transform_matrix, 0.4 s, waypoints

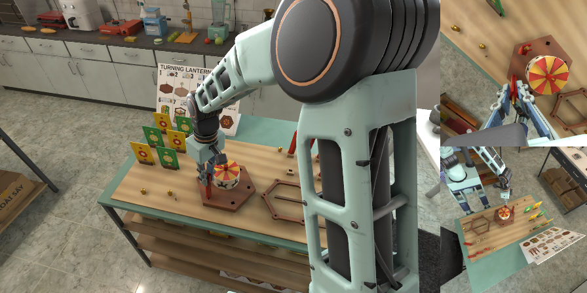R 395 299 156, -1 2 -100, 87 -49 -2, 17. Base. Camera -1 155 720, 68 17 -71, 25 -97 0
matrix: 0.493 0.870 -0.010 0.395 0.870 -0.492 0.021 0.299 0.013 -0.019 -1.000 0.156; gripper: 0.017
base: 0.000 0.000 0.000

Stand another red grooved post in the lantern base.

matrix: 0.493 0.870 -0.009 0.395 0.870 -0.492 0.021 0.299 0.014 -0.018 -1.000 0.145; gripper: 0.008
